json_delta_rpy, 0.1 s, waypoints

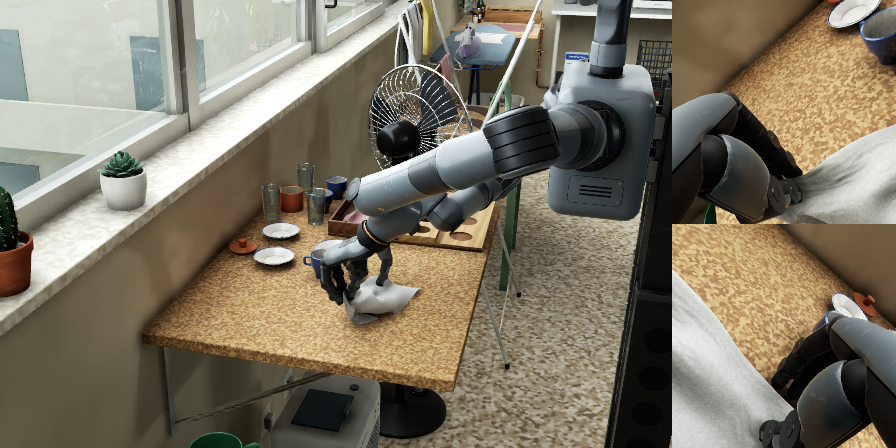R 476 123 19, 0 3 -100, 100 6 0, 29, tips 17 24 123, 26 69 124, 6 70 125, -15 70 121. L 481 284 67, 0 -3 -100, -100 4 0, 0, tips 17 -37 123, 24 -51 125, 6 -52 125, -13 -47 121. Base. Camera 91 1618 794, 27 -88 -39, -96 -29 0

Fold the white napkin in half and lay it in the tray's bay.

{"right": {"position": {"x": 0.0, "y": -0.2, "z": -1.3}, "grip": 0.31, "thumb": {"thumb_x": -0.5, "thumb_y": -0.3, "thumb_z": 0.3}, "index": {"index_x": -0.2, "index_y": 0.1, "index_z": 0.0}, "middle": {"middle_x": 0.0, "middle_y": -0.2, "middle_z": 0.1}, "ring": {"ring_x": -0.4, "ring_y": 0.3, "ring_z": 0.0}}, "left": {"position": {"x": 0.4, "y": -0.2, "z": 0.2}, "rotation": {"roll": 0.2, "pitch": -0.5, "yaw": 0.0}, "thumb": {"thumb_x": 4.1, "thumb_y": -32.1, "thumb_z": -15.7}, "index": {"index_x": -2.0, "index_y": 20.6, "index_z": -10.2}, "middle": {"middle_x": 0.0, "middle_y": 10.8, "middle_z": -5.8}, "ring": {"ring_x": 0.4, "ring_y": 0.0, "ring_z": 0.0}}}
